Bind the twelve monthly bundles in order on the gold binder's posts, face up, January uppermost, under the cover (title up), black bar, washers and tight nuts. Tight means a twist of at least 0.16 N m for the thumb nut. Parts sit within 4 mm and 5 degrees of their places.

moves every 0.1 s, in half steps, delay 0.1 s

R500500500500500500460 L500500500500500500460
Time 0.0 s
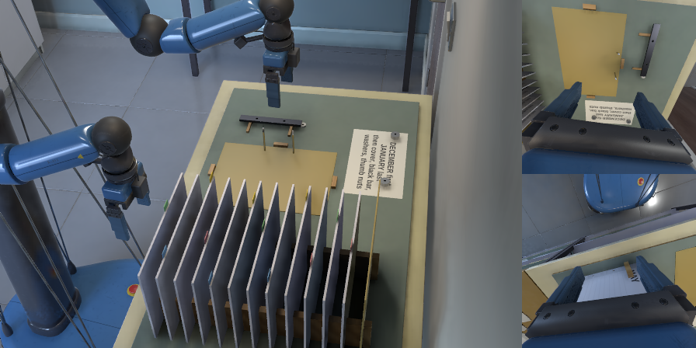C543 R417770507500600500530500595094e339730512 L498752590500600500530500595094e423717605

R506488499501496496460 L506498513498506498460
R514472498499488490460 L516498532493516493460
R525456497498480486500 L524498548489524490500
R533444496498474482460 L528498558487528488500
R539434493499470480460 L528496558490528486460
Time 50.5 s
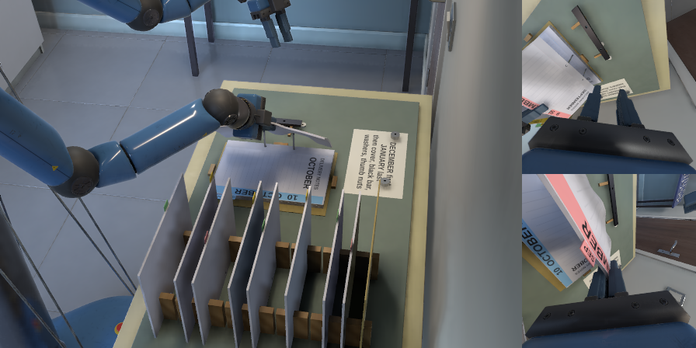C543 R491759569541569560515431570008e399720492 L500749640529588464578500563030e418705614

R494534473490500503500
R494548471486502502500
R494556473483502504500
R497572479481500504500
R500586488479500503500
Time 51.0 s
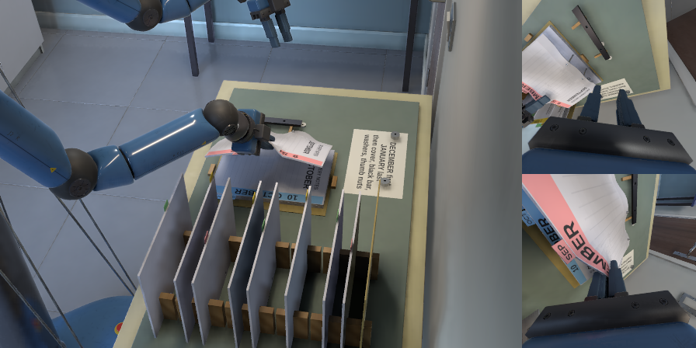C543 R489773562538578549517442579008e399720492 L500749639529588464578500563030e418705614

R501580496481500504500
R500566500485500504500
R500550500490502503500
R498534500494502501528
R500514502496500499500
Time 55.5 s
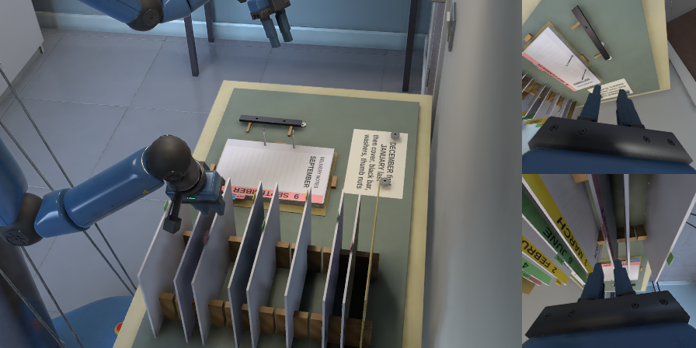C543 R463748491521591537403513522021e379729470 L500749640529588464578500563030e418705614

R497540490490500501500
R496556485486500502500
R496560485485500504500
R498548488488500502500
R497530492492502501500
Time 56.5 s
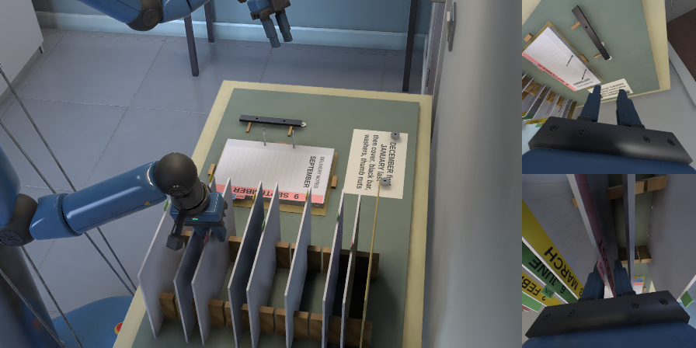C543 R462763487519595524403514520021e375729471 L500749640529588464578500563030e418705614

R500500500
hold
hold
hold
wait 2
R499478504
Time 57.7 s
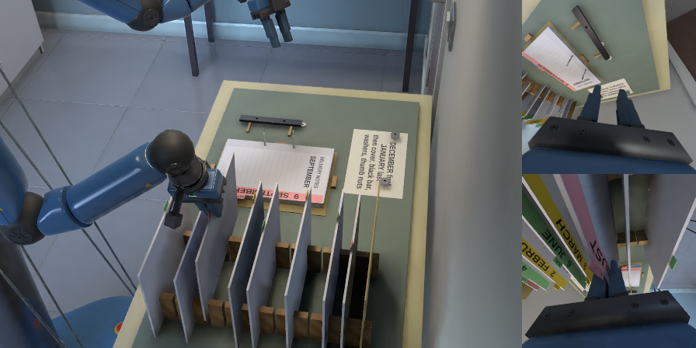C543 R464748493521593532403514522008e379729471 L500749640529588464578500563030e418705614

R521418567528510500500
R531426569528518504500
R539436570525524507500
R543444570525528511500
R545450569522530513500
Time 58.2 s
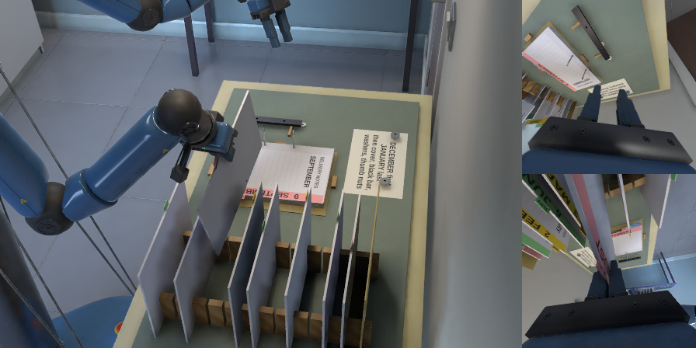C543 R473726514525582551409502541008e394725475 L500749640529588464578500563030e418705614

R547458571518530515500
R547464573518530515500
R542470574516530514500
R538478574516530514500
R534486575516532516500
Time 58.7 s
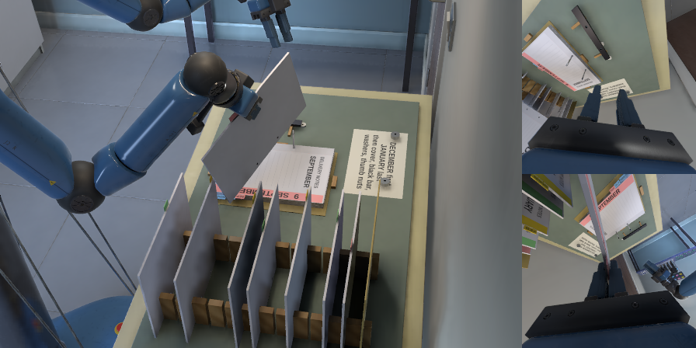C543 R484718532528578556423483562008e405720481 L500749640529588464578500563030e418705614

R528494574514532516500
R522498576514530516500
R516504573514530518500
R513512570512532518500
R509518570512532516500
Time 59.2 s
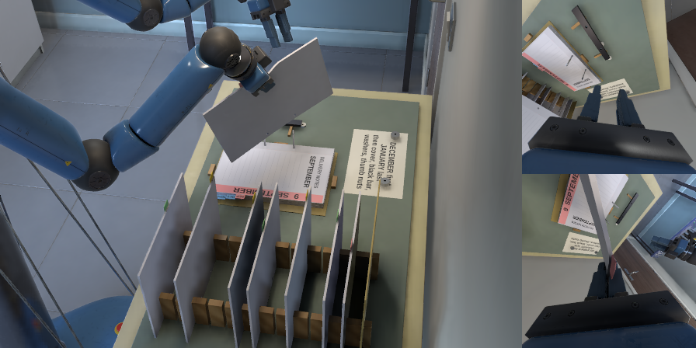C543 R491717553532576557449463578008e410715490 L500749640529588464578500563030e418705614

R507522566514532516500
R504528561514530518500
R502534557514530518500
R501538551514530516500
R500542546516530516500
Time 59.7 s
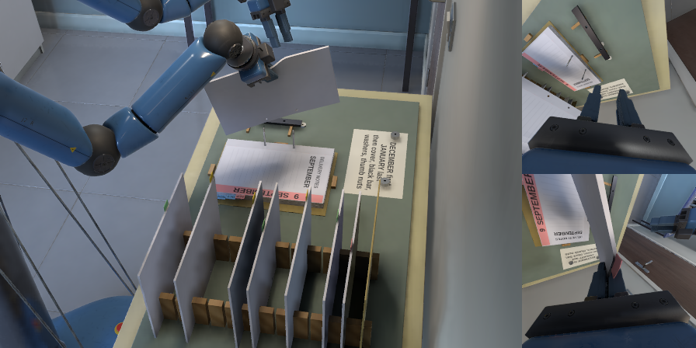C543 R493726572537574556484446583008e409713499 L500749640529588464578500563030e418705614

R501546540518530517500
R501550534518528517500
R500554526520526515500
R501554520522522513500
R502556514521512507500
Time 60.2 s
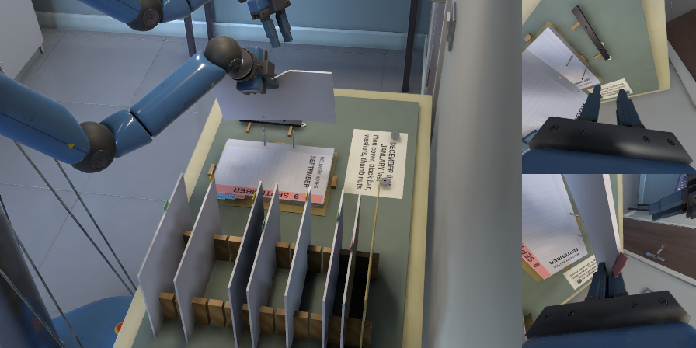C543 R494739581540571558511433573008e407713501 L500749640529588464578500563030e418705614

R501554508518504498500
R498542498513500496500
R496530487506500499500
R494522473
R492520458498500500500
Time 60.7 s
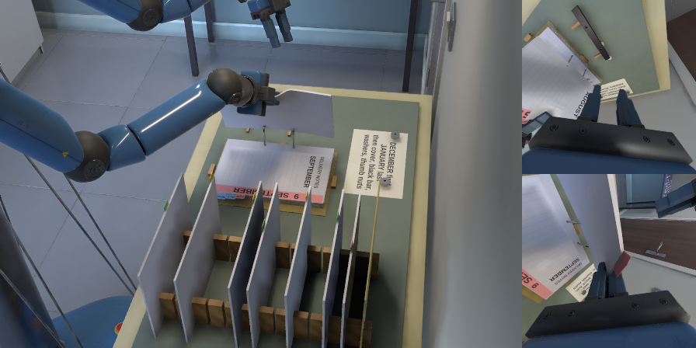C543 R494751581542564565514425565008e404716498 L500749640529588464578500563030e418705614

R490522452494500501500
R490526456492500501500
R491526462492500501500
R494522471492500501500
R496512483
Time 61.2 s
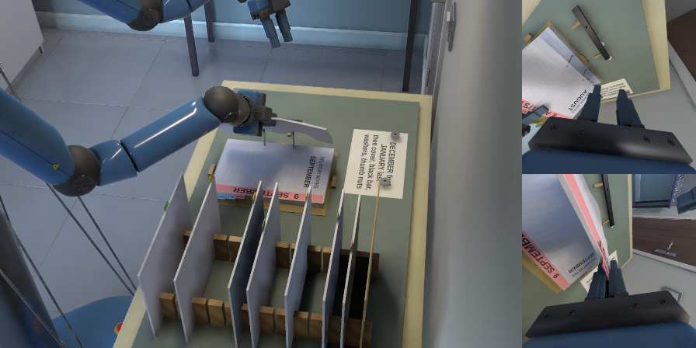C543 R491757570541568561515429569008e400720492 L500749640529588464578500563030e418705614

hold
hold
R500498500
R500502498498502500500
R498514488494502501500
R495530475490500501500
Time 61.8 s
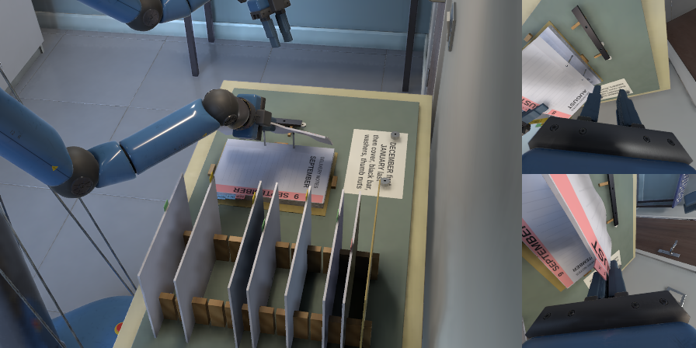C543 R491759569540570559515431571008e399720492 L500749640529588464578500563030e418705614

R494546471486500502500
R496558471483502504500
R497572479481502504500
R500582488479502503500
R501576496481502504500
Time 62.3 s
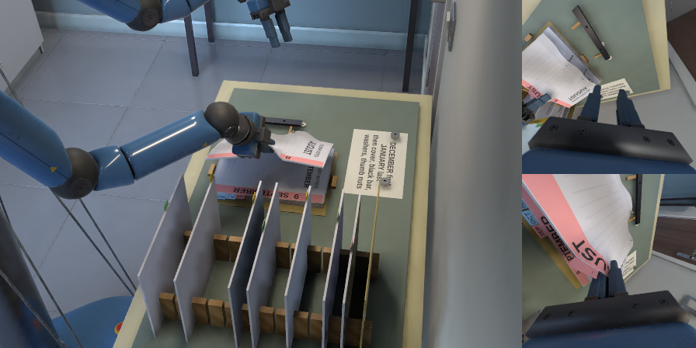C543 R489773562538578549517441579008e399720492 L500749640529588464578500563030e418705614

R500562500486500502500
R500546500490500501500
R500532500494500501528
R500516502496500501500
hold
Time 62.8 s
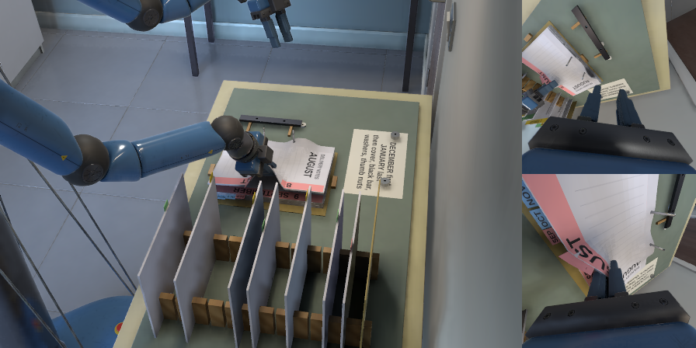C543 R489789562536585539518452586008e404717496 L500749640529588464578500563030e418705614

hold
hold
hold
hold
hold
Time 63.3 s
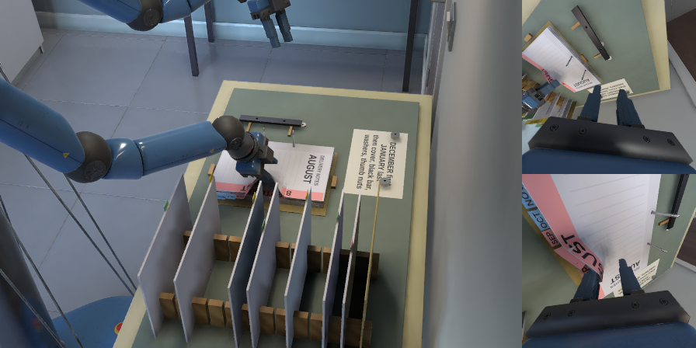C543 R490790562536585538518453587036e405716497 L500749640529588464578500563030e418705614

hold
R497506479490500503513
R492510458477500505500
R489502450473500504500
R488490452473502504500
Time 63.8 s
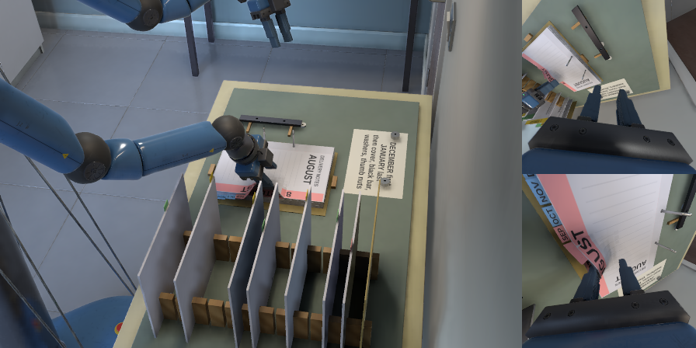C543 R489791558534589531519461590042e405716497 L500749640529588464578500563030e418705614

R490472452475502505500
R494454457477498505472
R513450465482484502500
R536452475486470496500
R555452479491464495500
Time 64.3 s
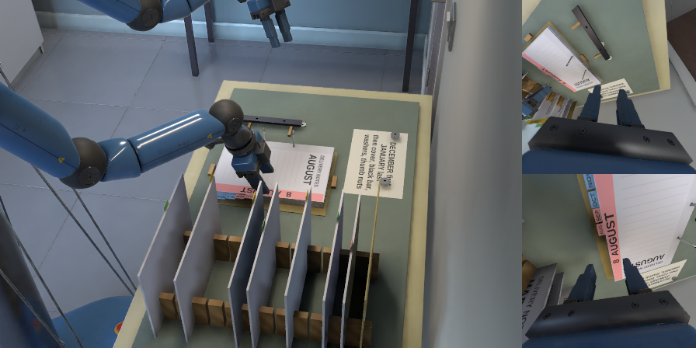C543 R488782546531594513516482597049e403718495 L500749640529588464578500563030e418705614

R567452481495464493500
R574450478499464492500
R572446475499464492500
R571442471499464492500
R567440465499462490500
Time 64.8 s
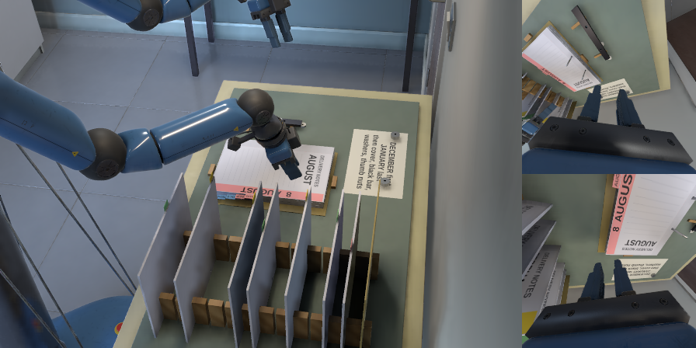C543 R506769540532593519481486597021e415711494 L500749640529588464578500563030e418705614

R562440458497462490500
R559440453497464490500
R555442449497464490500
R550446444495464489500
R543450435493464489500
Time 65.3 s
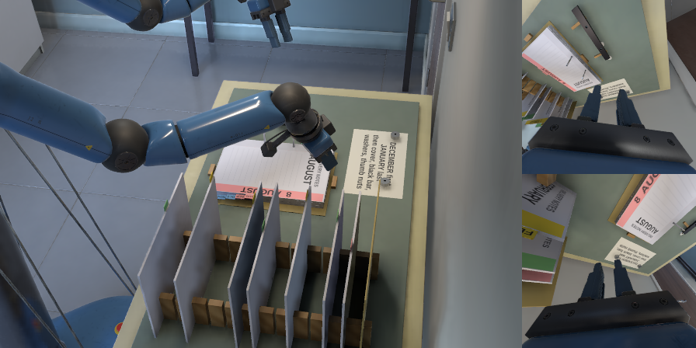C543 R524751527532590530444492583021e430700487 L500749640529588464578500563030e418705614

R536458428493464489500
R529468417493464489500
R521480408493464491500
R513488403495464491500
R505496402495464491500
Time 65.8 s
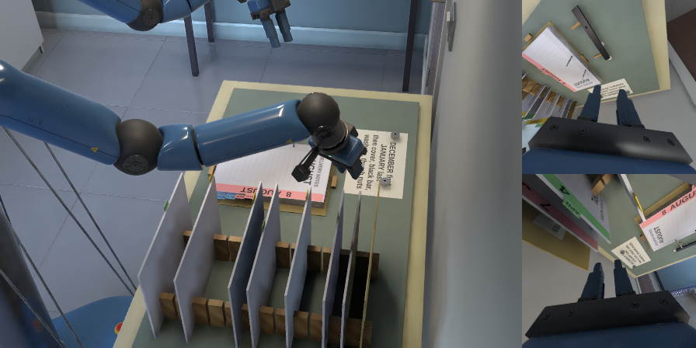C543 R532742507530589535421502562021e436695478 L500749640529588464578500563030e418705614

R501502403493464491500
R494508410493462493500
R490510426493464493500
R488514442493470493500
R491520464492482497500
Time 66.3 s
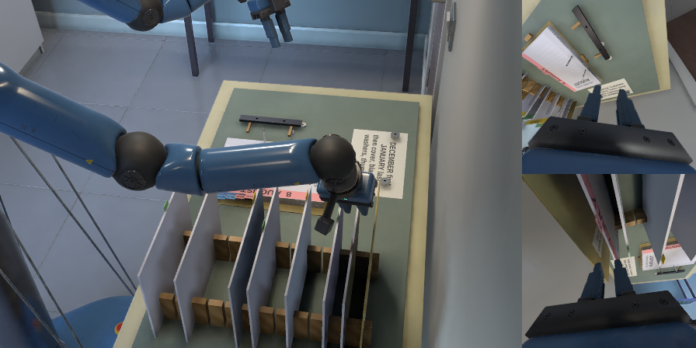C543 R532743482523589539405511531021e439692465 L500749640529588464578500563030e418705614

R496524485492494501500
R498514498
R500504502
R500500500
hold
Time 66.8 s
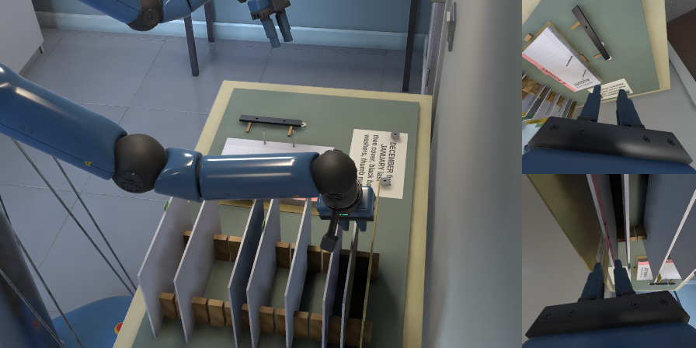C543 R531748478521591537403513522021e439691463 L500749640529588464578500563030e418705614

R498502498
R499518494496500501500
R497538490490500503500
R498554488486500502500
R498560486484500502500
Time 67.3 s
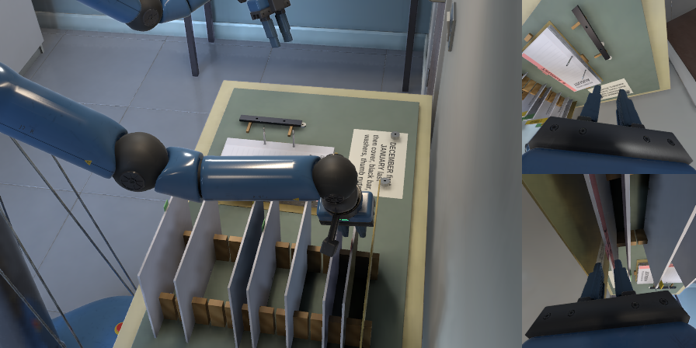C543 R531752476520592533403513522021e440690464 L500749640529588464578500563030e418705614

R498548488488500502500
R497530492492500501500
R499512496
hold
hold
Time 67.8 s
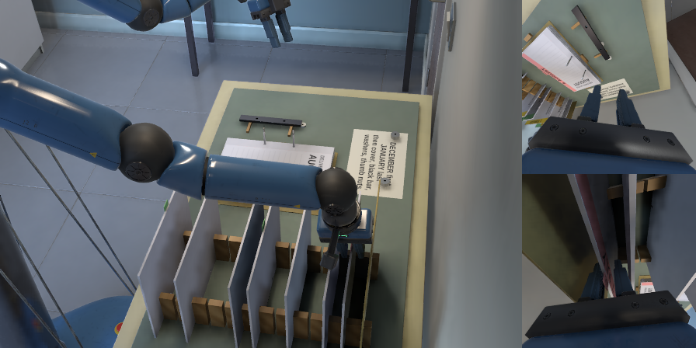C543 R530763474519595524403514520021e442687465 L500749640529588464578500563030e418705614

R500500500500500500478
hold
hold
hold
hold
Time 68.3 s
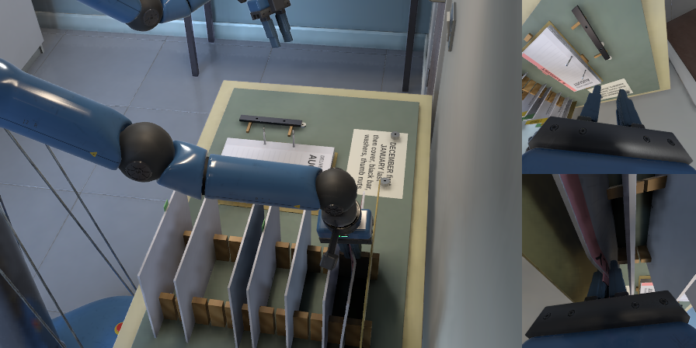C543 R530763474519595524403514520008e442686465 L500749640529588464578500563030e418705614

hold
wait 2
R500476502
R501452508
R503434521508500499500
R505420535517500496500
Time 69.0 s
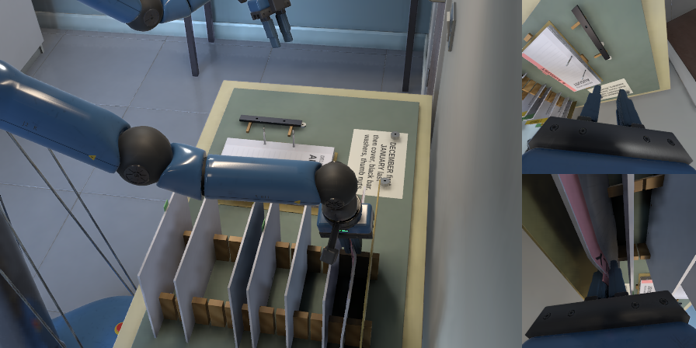C543 R531759474519595524403514520008e441689465 L500749640529588464578500563030e418705614

R509412550521500495500
R511412564525500495500
R514416579529504498500
R512424586528510502500
R518428589526514503500
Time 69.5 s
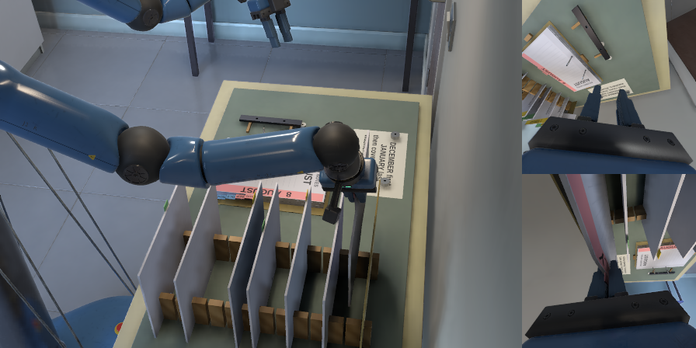C543 R534734492523586545404512526008e441689469 L500749640529588464578500563030e418705614

R526428588526518503500
R535426581524524503500
R538426576522528505500
R538426574520532505500
R535430571517532506500
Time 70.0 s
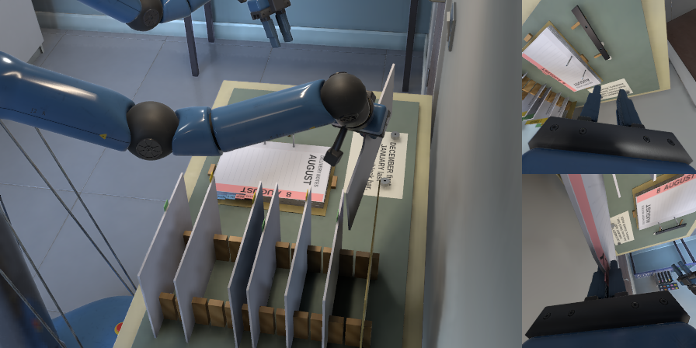C543 R541716513529577557411501545008e445682475 L500749640529588464578500563030e418705614

R518444573515532508500
R500460575515532512500
R482478574516532514500
R470490575516530516500
R458506575516528518500
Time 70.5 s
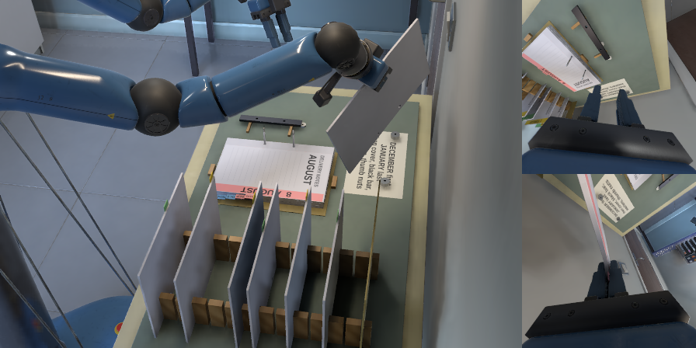C543 R544703535540572557432482571008e443682487 L500749640529588464578500563030e418705614

R447516576518528519500
R440530573517528521500
R434538572515526522500
R430544569515526522500
R427548565515526522500
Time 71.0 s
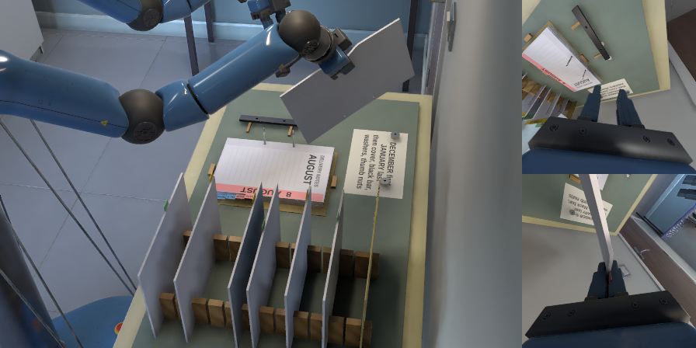C543 R530710554541571557455462581008e434692495 L500749640529588464578500563030e418705614

R425550560517526523500
R423552558517526523500
R424556552515526522500
R427556549517526523500
R431556545517526523500
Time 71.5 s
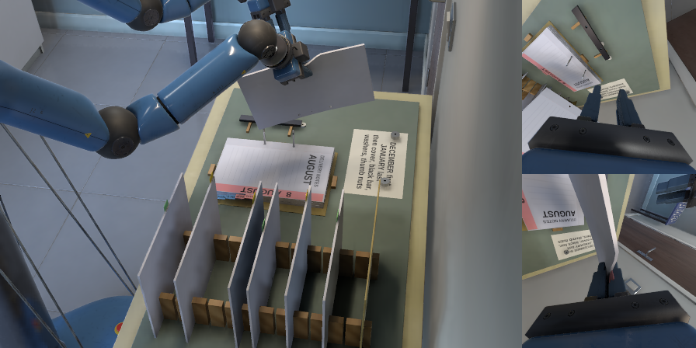C543 R508726572540572557489442581008e416708501 L500749640529588464578500563030e418705614

R438556542517524521500
R449556535518520517500
R460556529518516513500
R479554519517510506500
R494552511518504500500
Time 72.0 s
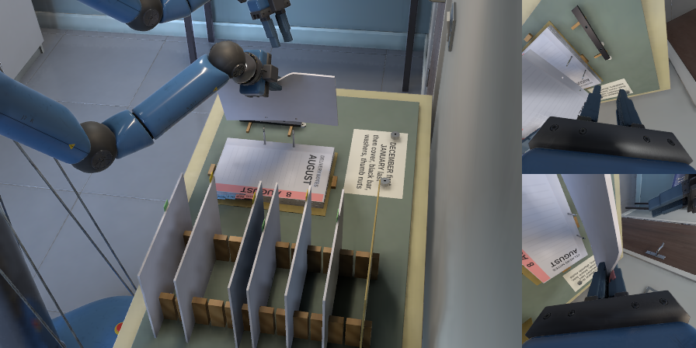C543 R494742582540569560514430570008e406714500 L500749640529588464578500563030e418705614

R500542502512500498500
R497530490506500497500
R494520471502500498500
R490520456498500500500
R490520454494500501500
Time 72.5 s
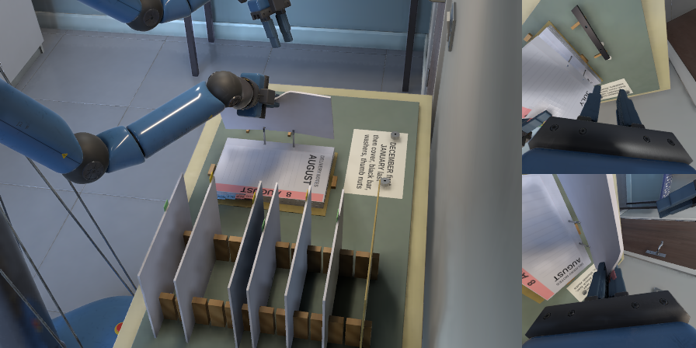C543 R493751580542564565514425565008e403717497 L500749640529588464578500563030e418705614

R490524458492500501500
R493524463492500501500
R494524471492500503500
R496514485
hold
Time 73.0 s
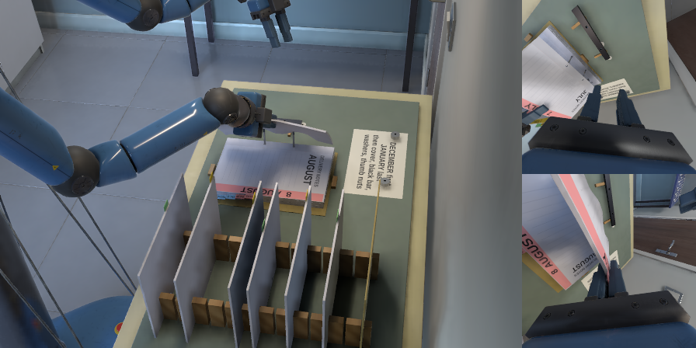C543 R491758570541569560515430570008e399720492 L500749640529588464578500563030e418705614

hold
hold
hold
R498514486494500501500
R494532473488500502500
R494546469486500502500
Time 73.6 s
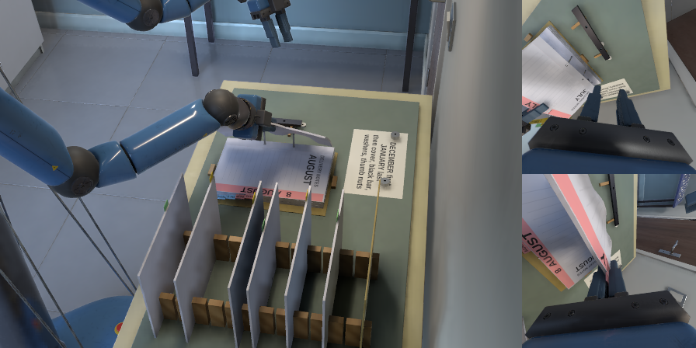C543 R491761567540571558516433572008e399720491 L500749640529588464578500563030e418705614

R494556471484500502500
R497570479481502504500
R497580490479502505500
R501572496481500504500
R500558500486500502500
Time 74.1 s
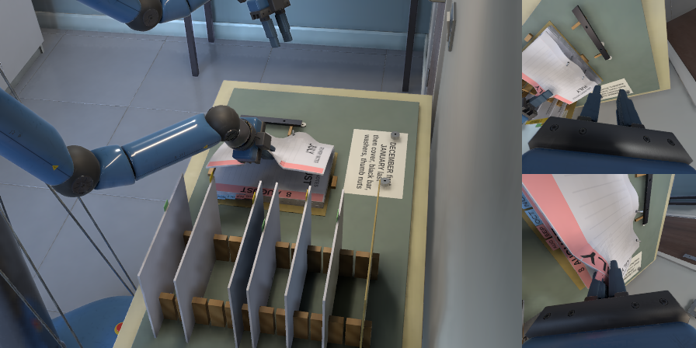C543 R489779562537581545518446583008e402719494 L500749640529588464578500563030e418705614

R500544500490500503500
R500530502494500501528
R500514502
hold
R500500502
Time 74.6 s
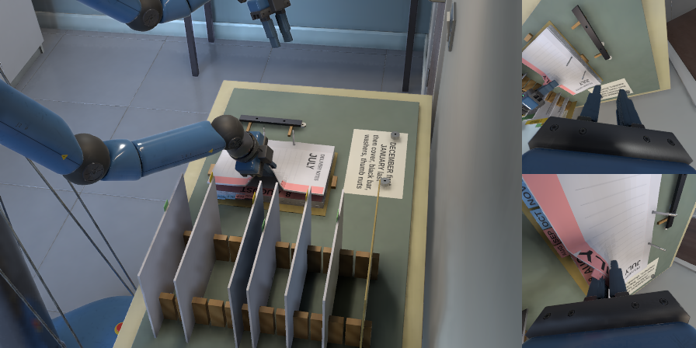C543 R490788562537585539518453586017e404716497 L500749639529588464578500563030e418705614

hold
hold
hold
hold
hold
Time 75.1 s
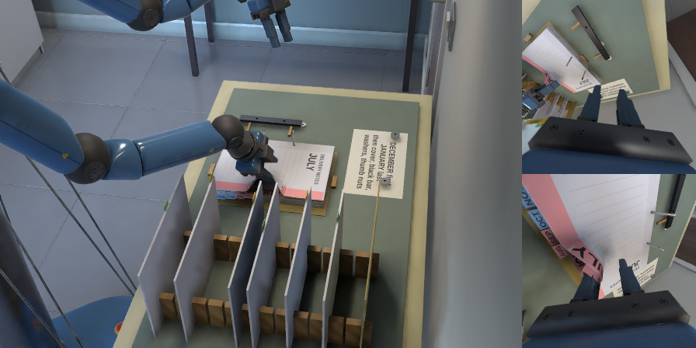C543 R490789562536585539518453586036e404716497 L500749640529588464578500563030e418705614

R495506479488500502513
R492510458477500505500
R488502452473500506500
R489490450473500506500
R490472452475500505500
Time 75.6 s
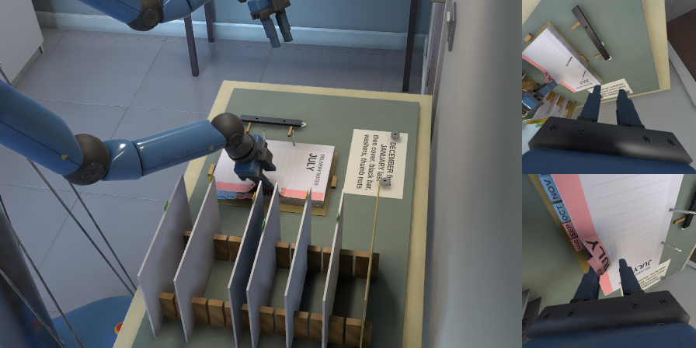C543 R488790555534590527519465592039e404717496 L500749640529588464578500563030e418705614

R492454456477498503472
R501442466480486501500
R510440473484474498500
R519438476491466495500
R525436477495464495500
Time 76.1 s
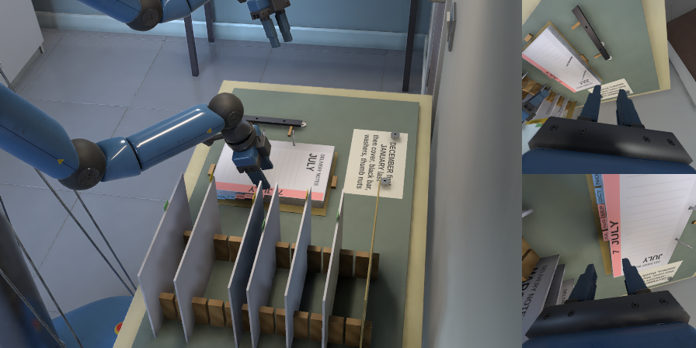C543 R488777545531594512510484598040e402718494 L500749640529588464578500563030e418705614

R528436475497462495500
R530436474499462496500
R530438470499462494500
R529438468501462494500
R523442463501464494500
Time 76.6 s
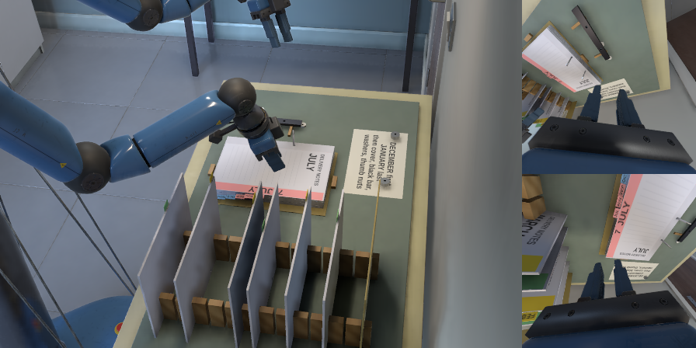C543 R495760537530593520474487596021e407717491 L500749640529588464578500563030e418705614

R518446458501464494500
R512454453501462494500
R508458445501462494500
R501466436501462494500
R494474428501462494500
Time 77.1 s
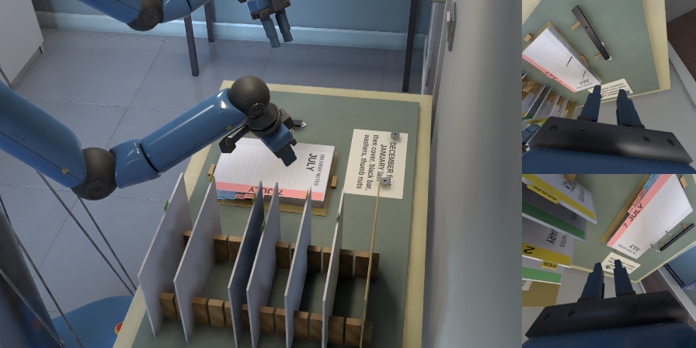C543 R500746525526591532441489580021e411716484 L500749640529588464578500563030e418705614

R486484421499464494500
R481490419499464494500
R477496420499462494500
R474500422499462494500
R471504428499462494500
